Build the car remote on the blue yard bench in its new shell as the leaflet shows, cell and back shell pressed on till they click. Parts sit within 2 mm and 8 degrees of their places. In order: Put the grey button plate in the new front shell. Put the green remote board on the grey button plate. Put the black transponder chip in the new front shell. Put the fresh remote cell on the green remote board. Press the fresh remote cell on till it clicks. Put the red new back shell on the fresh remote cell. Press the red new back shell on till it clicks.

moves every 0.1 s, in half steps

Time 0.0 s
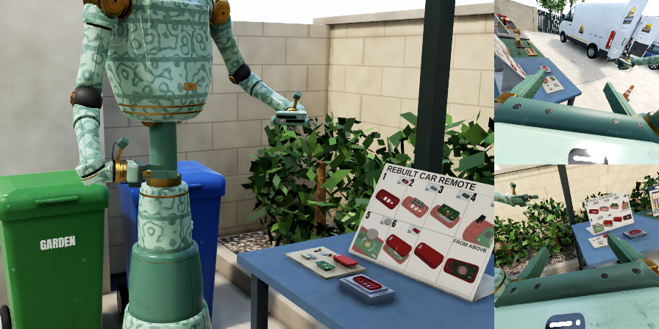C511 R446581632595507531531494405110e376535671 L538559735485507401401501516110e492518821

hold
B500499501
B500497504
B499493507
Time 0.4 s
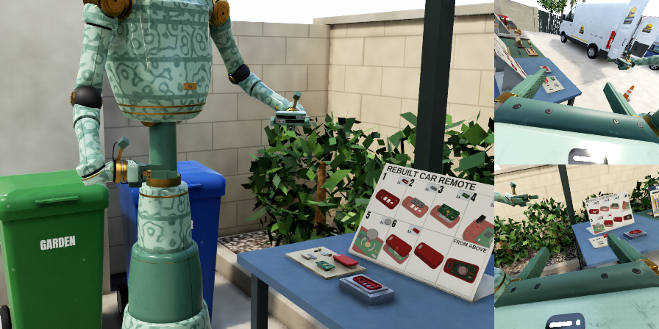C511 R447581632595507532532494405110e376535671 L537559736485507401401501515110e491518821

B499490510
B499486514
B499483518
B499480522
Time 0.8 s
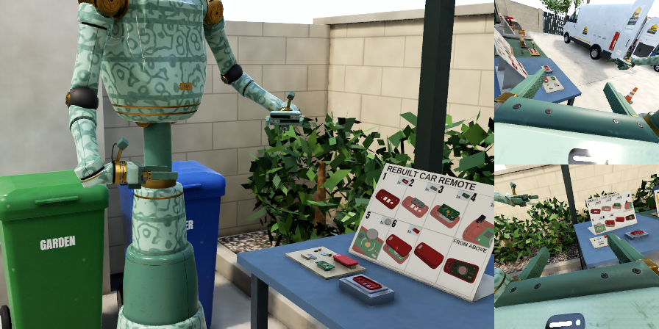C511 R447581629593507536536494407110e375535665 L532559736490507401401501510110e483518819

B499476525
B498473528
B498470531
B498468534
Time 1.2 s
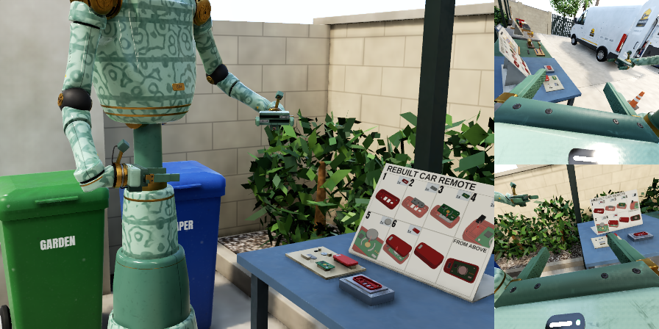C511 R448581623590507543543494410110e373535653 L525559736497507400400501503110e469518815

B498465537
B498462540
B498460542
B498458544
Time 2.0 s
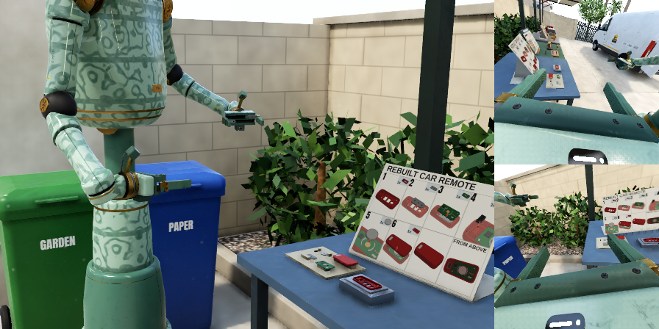C511 R454581604576507564565494424110e374535614 L499559734523507403403501477110e425518796

B499450552
B498449553
B498448554
B498448555
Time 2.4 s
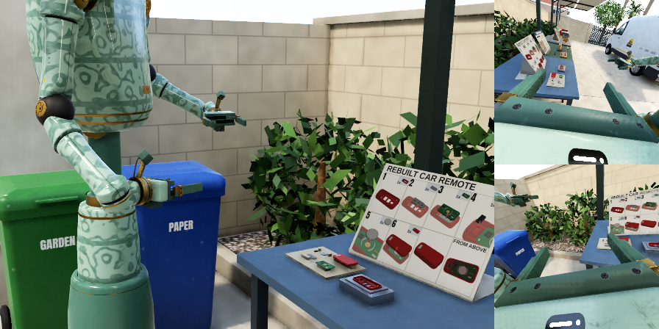C511 R461581593564507577577494437110e380535591 L482559728540507409408501460110e401518778

B498448555
B498448554
B498448554
B498449554
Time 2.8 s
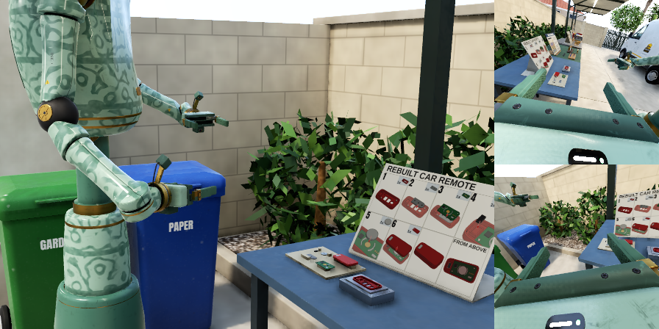C511 R469581583550507586586494450110e389535568 L468559720554507416416501446110e380518757

B498450553
B498451552
B498452550
B498453549
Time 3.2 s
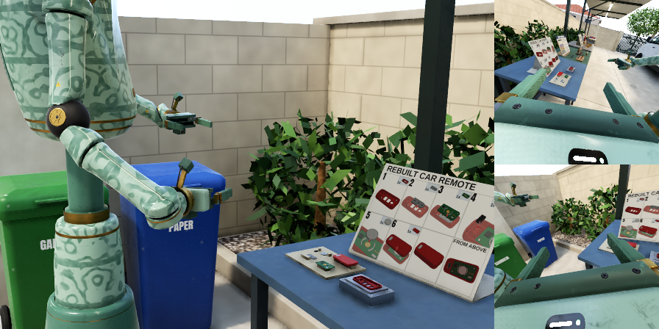C511 R478581576536507593593494464110e401535548 L456559711566507425425501434110e363518733

B498455547
B498457545
B498459543
B499461541
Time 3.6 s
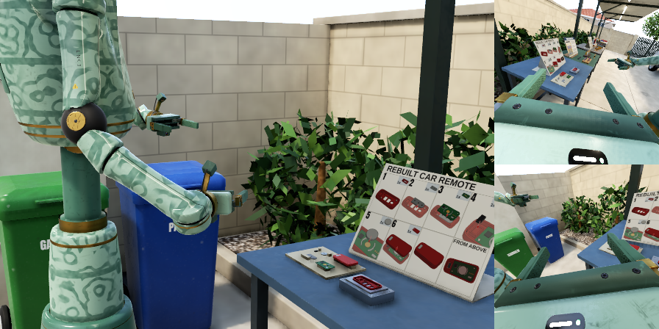C511 R485581571525507597597494475110e414535533 L448559703575507434434501425110e351518711

B499464538
B498467535
B498469532
B498472529
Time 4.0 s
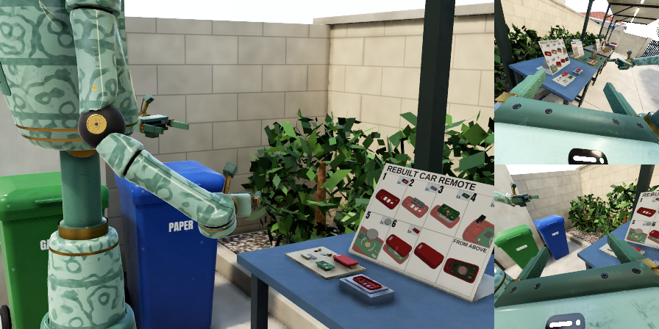C511 R493581567515507599599494486110e426535522 L442559695581507442442501419110e344519692

B498475526
B499479523
B499482519
B499485516
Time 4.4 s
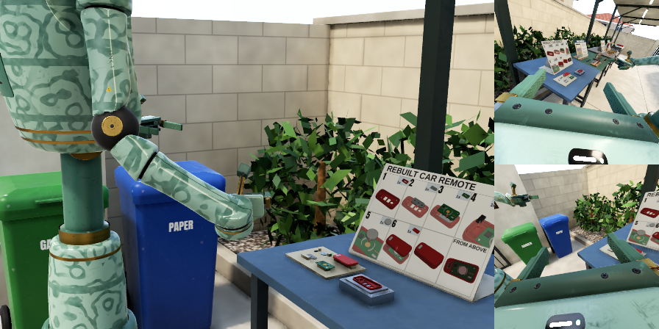C511 R498581565507507600600494493110e435535516 L437559688585507448448501414110e341519680

B499488512
B499492509
B500495505
hold
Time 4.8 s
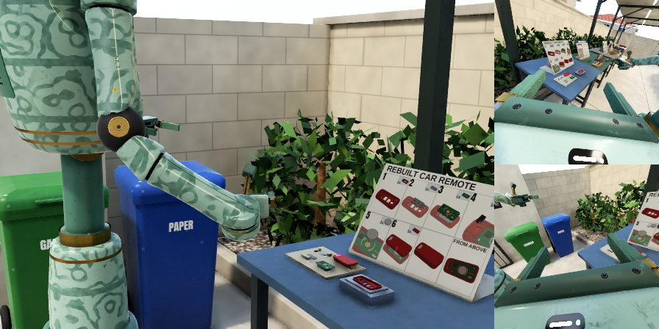C511 R499581564505507600600494495110e438535513 L436559686586507450450501413110e340519674

hold
hold
hold
hold
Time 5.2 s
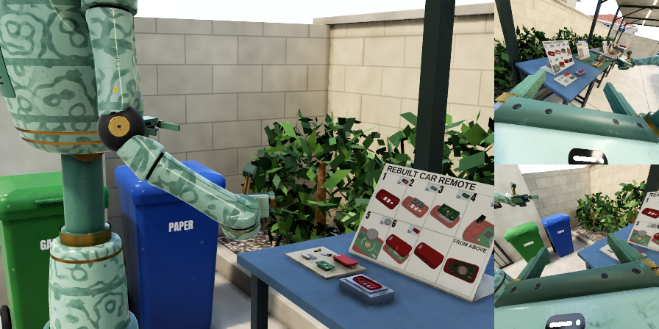C511 R500581565505507600600494495110e438535513 L436559687586507450450501413110e340519674

R500500500
R502498507499496496500
R507494521496492484500
R511488534495484472500
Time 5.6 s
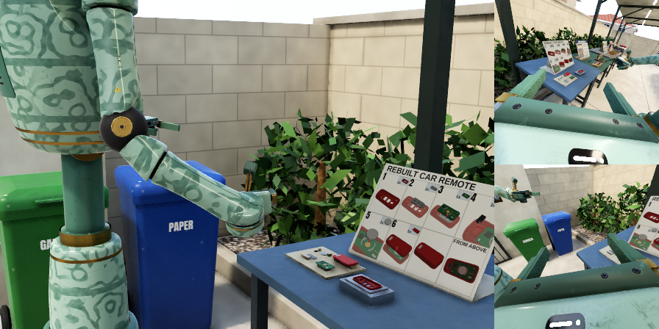C511 R500580568502508600599486500110e439535514 L436559687586507450450501413110e340518674

R515482550493476459500e533498509
R520476562490470445500e541496509
R523472573491464433500e550494516
R524466579491456421500e559490520
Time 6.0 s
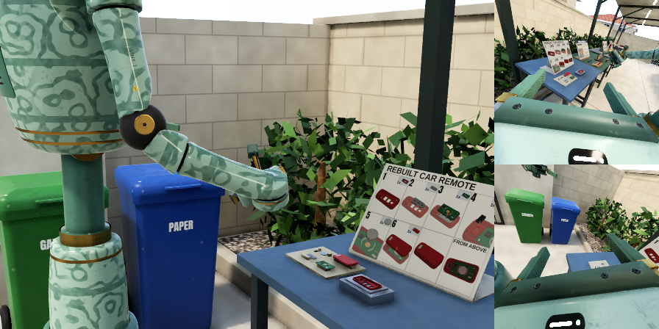C511 R504576580486516598586452520110e448534517 L436559686586507450450501413110e340519674

R525462584492450409500e564486522
R529458583495442399500e570480525
R530456581495436389500e576476527
R535454576498430381500e576468525
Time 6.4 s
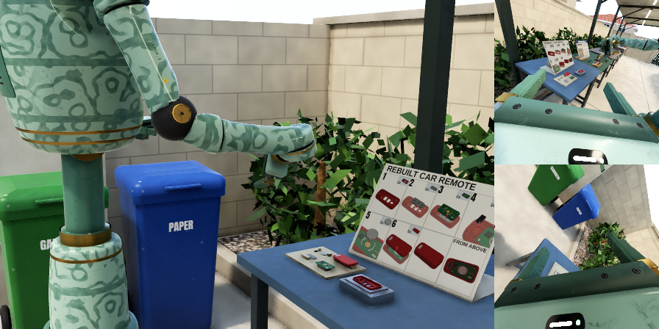C511 R510566600466543584504412547110e463530523 L436559687586507450450501413110e340518674

R539450571499422377500e578462526
R543446562497416375500e578456526 L500500500
R547442555498410373500e575450523
R553440548495406374500e573444520
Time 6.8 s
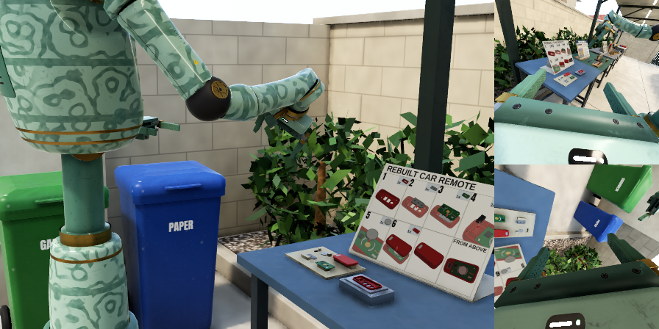C511 R519556612472571565419446524110e479521528 L436559687586507450450501413110e340518674

R557436541490402377500e569440519
R559430535483400381500e564436516
R558426529478402386500e559434512
R556424524474406393500e552434508
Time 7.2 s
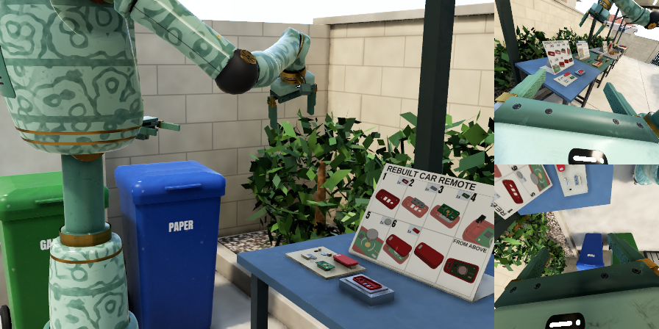C511 R531541620506588546415529457110e493507532 L436559687586507450450501413110e340519674

R551422518468410400500e546434505
R546422515463416407500e541434503
R540426511461424415500e533440501
R535432508461434425500e527444499
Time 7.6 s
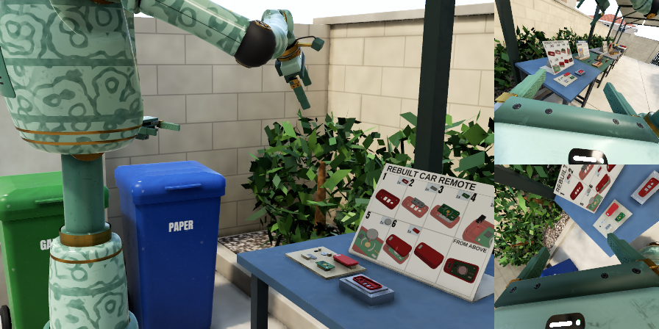C511 R541523624545580538497544410110e502494533 L436559687586507450450501413110e340519674

R529438506460442433500e523450500
R524446504464452442500e517458498
R518454503468462452500e513462497
R512464501473470461500e511468497
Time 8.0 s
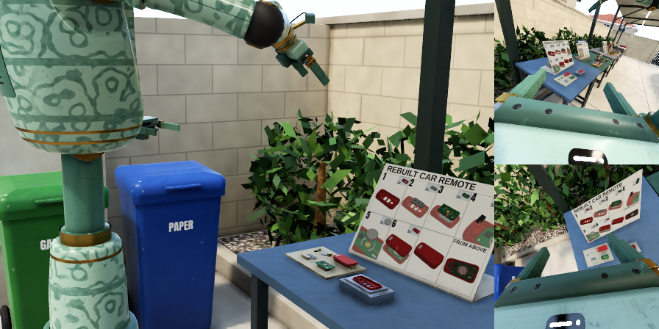C511 R546512625564567537540512409110e506484532 L436559687586507450450501413110e340518674

R508474500481478472500
R504484499488488484500
R502490501496494493500
hold
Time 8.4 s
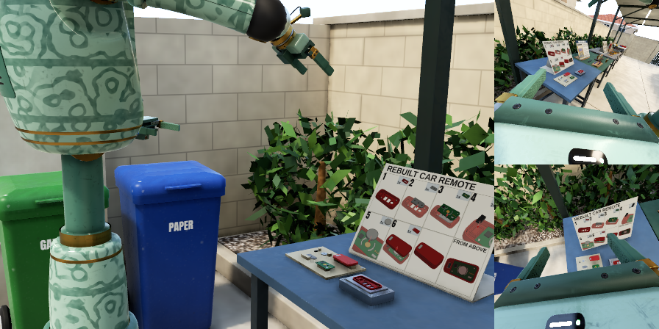C511 R547509625568563538549500413110e507481532 L436559687586507450450501413110e340519674

R500500500500500500500
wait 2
R500502500 L500502500
R500506500 L500506500
R500514500e500512500 L500512500e499512502
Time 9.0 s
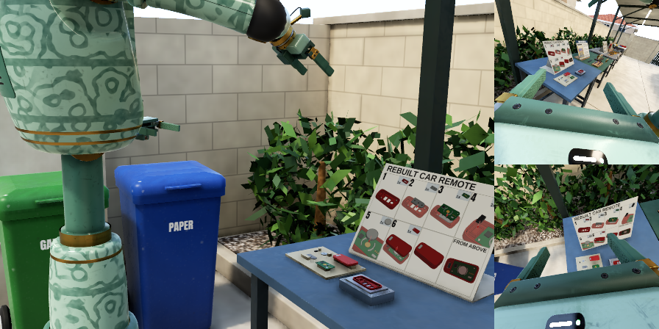C511 R547510625568563538549500413110e507481532 L436560687586507450450501413110e340519674

R500520500e500522500 L500520500e498520501
R498526499e500530500 L501526498e498528501
R498530499e500534500 L500530500e498532501
R500538500e500540500 L498538499e498538501
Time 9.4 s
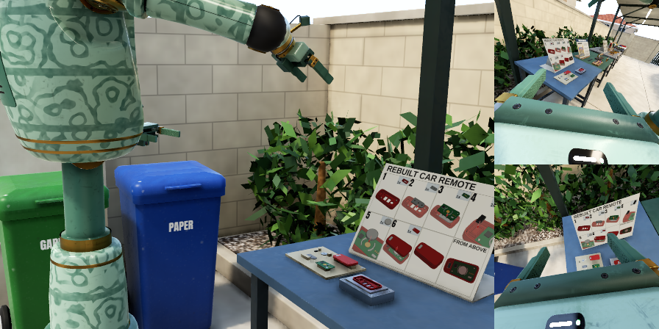C511 R547516625568563538549500413110e507487532 L436565687586507450450501413110e340524675

R501544498e500544500 L500544500e501542502
R500550500e498548499 L500550500e504544501
R500552500e498548499 L500552500e506546500
R500548500e499546502 L500548500e504544499
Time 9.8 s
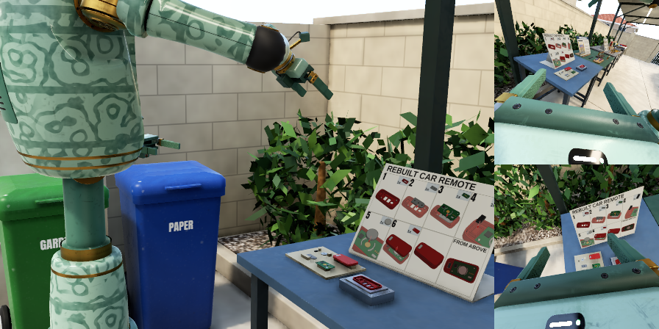C511 R547526625568563538549500413110e507497532 L436576687586507450450501413110e341534675

R500544500e500544500 L500542500e502540501
R500540500e500542500 L500540500e499538502
R500540500e500542500 L500540500e499540502
R498538499e502540501 L500538500e498540501
